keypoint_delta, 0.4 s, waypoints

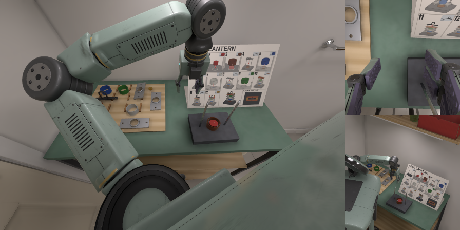R 62 298 371, -2 98 22, 100 0 6, 64. Base. Head -27 52. Camera 481, 0 79 62, 100 0 0

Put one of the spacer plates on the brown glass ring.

R386555601503505462503505459 B500500500
